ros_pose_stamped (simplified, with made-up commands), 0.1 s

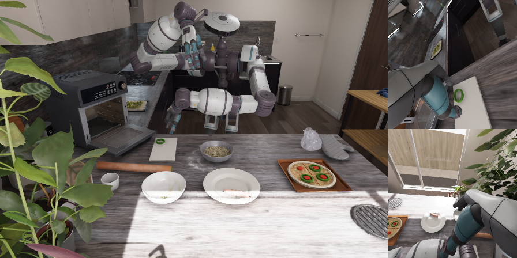R 696 18 532, -6 39 -92, 100 1 -6, 119, tips 21 -14 152, 30 130 154, 6 130 155. L 609 -191 115, 21 -26 -94, 80 60 1, 44, tips 22 -13 153, 21 -102 155, 9 -54 93. Base. Camera 1805 331 737, -86 -27 -43, -30 96 0
right_pose: {position: {x: 0.6963, y: 0.0182, z: 0.5324}, orientation: {x: -0.694, y: -0.691, z: -0.121, w: 0.162}}
right_gripper: {position: 0.1190}
right_thumb: {thumb_x: 0.0213, thumb_y: -0.0136, thumb_z: 0.1519}
right_index: {index_x: 0.0299, index_y: 0.1296, index_z: 0.1536}
right_middle: {middle_x: 0.0058, middle_y: 0.1303, middle_z: 0.1545}
left_pose: {position: {x: 0.6094, y: -0.1909, z: 0.1151}, orientation: {x: 0.443, y: 0.881, z: -0.071, w: 0.153}}
left_gripper: {position: 0.0443}
left_thumb: {thumb_x: 0.0217, thumb_y: -0.0132, thumb_z: 0.1529}
left_index: {index_x: 0.0214, index_y: -0.1017, index_z: 0.1546}
left_middle: {middle_x: 0.0085, middle_y: -0.0541, middle_z: 0.0926}
base: {forward: 0.0000, left: 0.0000, turn_left: 0.000}

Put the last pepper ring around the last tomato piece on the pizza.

right_pose: {position: {x: 0.6963, y: 0.0182, z: 0.5324}, orientation: {x: -0.694, y: -0.691, z: -0.122, w: 0.163}}
right_thumb: {thumb_x: 0.0212, thumb_y: -0.0135, thumb_z: 0.1519}
right_index: {index_x: 0.0300, index_y: 0.1295, index_z: 0.1536}
right_middle: {middle_x: 0.0057, middle_y: 0.1302, middle_z: 0.1545}
left_pose: {position: {x: 0.6080, y: -0.2369, z: 0.0909}, orientation: {x: 0.465, y: 0.869, z: -0.076, w: 0.155}}
left_gripper: {position: 0.0440}
left_thumb: {thumb_x: 0.0217, thumb_y: -0.0133, thumb_z: 0.1530}
left_index: {index_x: 0.0214, index_y: -0.1019, index_z: 0.1547}
left_middle: {middle_x: 0.0086, middle_y: -0.0542, middle_z: 0.0924}
base: {forward: 0.0002, left: 0.0000, turn_left: 0.000}
